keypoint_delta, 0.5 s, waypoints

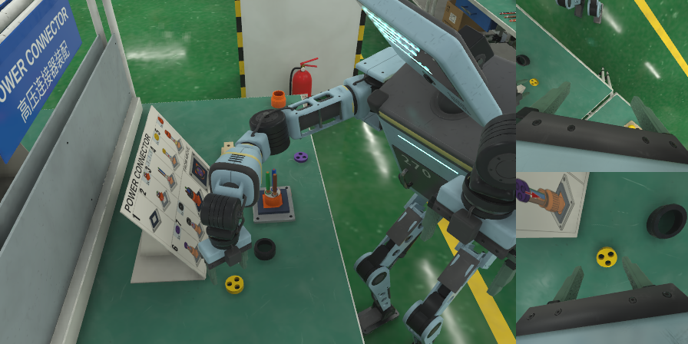R -99 833 587, -1 100 0, 84 1 54, 70. L 289 524 384, 0 100 0, 54 0 -84, 110. Base. Camera 898, -2 66 75, 100 3 0

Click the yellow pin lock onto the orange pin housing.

R510547500 L500500500 B500500500
